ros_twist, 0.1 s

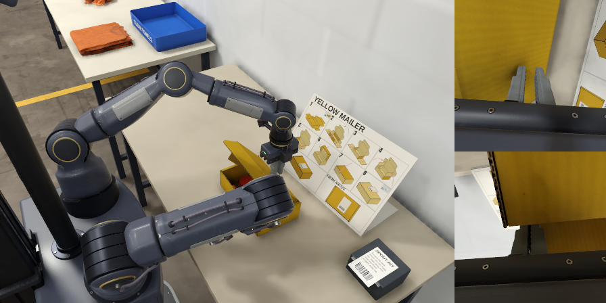R 538 -118 108, 99 -3 -11, 4 100 3, 3. L 606 -35 153, 0 0 -100, 100 1 0, 12. Base. Camera 71 -668 972, 36 65 -67, 87 -49 0

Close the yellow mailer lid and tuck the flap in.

right_twist: {linear: {x: 0.000, y: 0.000, z: 0.000}, angular: {x: 0.00, y: 0.00, z: 0.00}}
right_gripper: {position: 0.030}
left_twist: {linear: {x: 0.000, y: 0.000, z: 0.000}, angular: {x: 0.00, y: 0.00, z: 0.00}}
left_gripper: {position: 0.012}
cmd_vel: {linear: {x: 0.000, y: 0.000}, angular: {z: 0.00}}
